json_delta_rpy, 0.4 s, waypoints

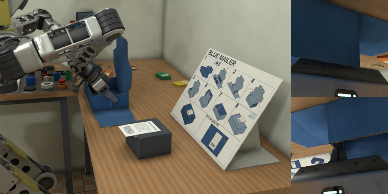R 432 -56 48, 64 -11 -76, 17 98 0, 2. L 478 162 25, 61 -10 -79, 16 99 0, 23. Base. Camera -49 -1215 527, 44 82 -35, 88 -47 2

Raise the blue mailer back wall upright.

{"right": {"position": {"x": 1.7, "y": 0.6, "z": -11.1}, "rotation": {"roll": 0.1, "pitch": 2.0, "yaw": 0.4}, "grip": 0.00}, "left": {"position": {"x": 0.0, "y": 0.0, "z": -4.7}, "rotation": {"roll": 0.2, "pitch": -0.1, "yaw": -0.1}, "grip": 0.00}}
